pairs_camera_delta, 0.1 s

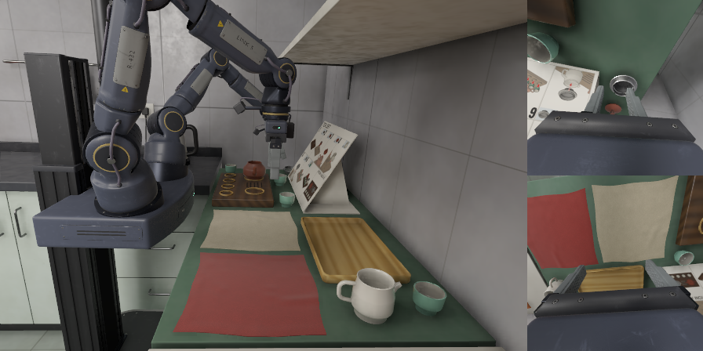R 24 -20 750, -4 96 27, -2 -27 96, 110. L 90 -93 1410, 29 93 23, -12 -20 97, 41. Base. Camera 386, 4 -96 -27

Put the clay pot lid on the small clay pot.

R: position x=+0 y=+0 z=+0 rotation rx=-0.1 ry=+0.0 rz=+0.0 | L: position x=+43 y=+5 z=+46 rotation rx=+1.9 ry=+16.7 rz=-1.8 grip=-3 | base forward=+0 left=+0 turn_left=+0.0
